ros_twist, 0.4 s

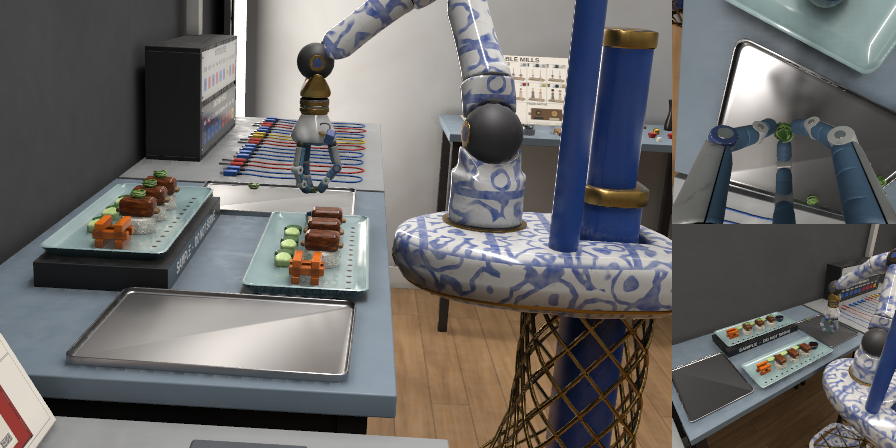R 399 -132 53, -1 1 -100, 100 -10 -1, 19, tips 0 -18 146, 15 9 145, -15 9 145. Base. Camera 281 1666 450, 4 -97 -26, -100 -5 5

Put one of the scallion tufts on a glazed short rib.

twist: {linear: {x: -0.028, y: 0.211, z: 0.102}, angular: {x: 0.00, y: 0.00, z: 0.00}}
gripper: {position: 0.005}
thumb: {thumb_x: 0.000, thumb_y: 0.000, thumb_z: 0.000}
index: {index_x: 0.000, index_y: 0.000, index_z: 0.000}
middle: {middle_x: 0.000, middle_y: 0.000, middle_z: 0.000}
cmd_vel: {linear: {x: 0.000, y: 0.000}, angular: {z: 0.000}}
